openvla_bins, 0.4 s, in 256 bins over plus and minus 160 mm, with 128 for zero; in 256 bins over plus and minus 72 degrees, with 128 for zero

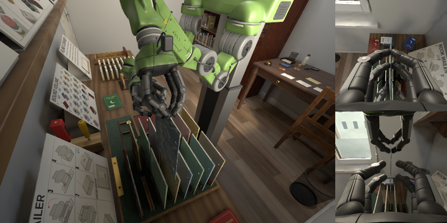R -37 -14 436, 40 62 -67, -91 23 -34, 20, tips 18 -18 146, 18 18 147, -18 18 147, -18 -18 147. L -1 1 346, 23 97 4, -92 23 -33, 0, tips 18 5 146, 18 -8 146, -18 -8 146, -18 7 146. Base. Camera 695, 5 -75 -66

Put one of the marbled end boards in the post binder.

129 130 126 128 128 128 40 128 128 128 128 128 128 128 128 128 128 128 128 128 128 128 128 128 128 0 128 128 128 128 128 128 128 128 128 128 128 128 128 128 128
